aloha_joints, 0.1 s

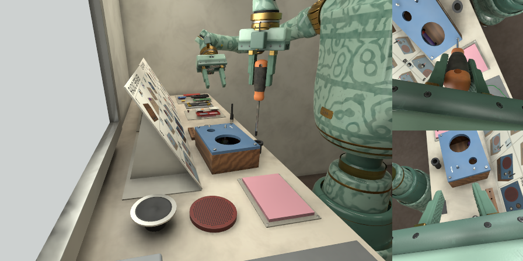R joints 62 58 -57 98 141 -90 -40, 456 -206 995, -11 70 -70, 99 14 -1, 50. L joints 113 23 -99 117 131 -97 -6, 373 53 1047, 1 0 -100, -80 60 -1, 33. Torso joints 337. Base. Camera 556 629 1145, -3 -93 -37, -100 4 -3
[1.965, 0.410, -1.728, 2.044, 2.285, -1.697, -0.099, 0.30, 1.085, 1.010, -0.991, 1.719, 2.460, -1.577, -0.701, 0.46, 0.337, 0.000, 0.000, 0.000]

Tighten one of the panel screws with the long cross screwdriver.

[1.915, 0.424, -1.729, 2.053, 2.235, -1.701, -0.174, 0.00, 1.085, 1.009, -0.991, 1.718, 2.460, -1.577, -0.701, 0.46, 0.337, 0.000, 0.000, 0.000]
